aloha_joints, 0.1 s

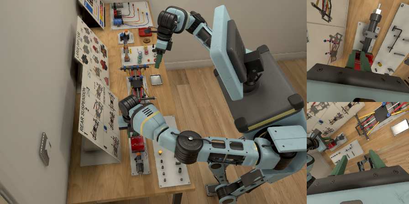R joints 147 63 -80 111 -68 99 -108, 452 -285 304, 21 21 -95, -28 -92 -27, 66. L joints 124 -4 -91 51 -87 91 -35, 607 -33 86, 0 0 -100, -100 -2 0, 14. Torso joints 347. Base. Camera 604 755 1147, -8 -68 -73, -99 12 0
[2.168, -0.068, -1.595, 0.884, -1.516, 1.582, -0.604, 0.12, 2.573, 1.101, -1.390, 1.936, -1.178, 1.728, -1.881, 0.60, 0.347, 0.000, 0.000, 0.000]

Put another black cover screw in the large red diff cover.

[2.174, -0.070, -1.592, 0.884, -1.513, 1.588, -0.603, 0.19, 2.573, 1.101, -1.390, 1.936, -1.178, 1.728, -1.881, 0.60, 0.347, 0.000, 0.000, 0.000]
